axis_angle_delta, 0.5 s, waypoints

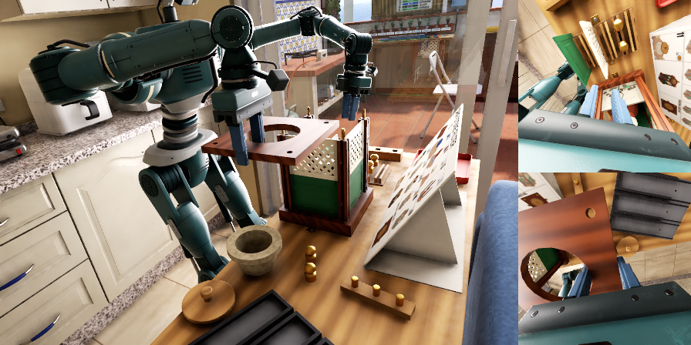R 499 -342 315, 0 0 -100, -1 -100 0, 44. L 502 198 218, -10 -14 -98, 81 -59 0, 25. Base. Camera 826 -792 536, -52 74 -43, 85 52 -12

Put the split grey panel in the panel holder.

right position: 0.0 0.0 0.1; rotation: 1.00 -0.06 0.02 0.4; gripper: 3.4
left position: 0.1 -10.9 1.5; rotation: 0.00 0.00 -1.00 32.2
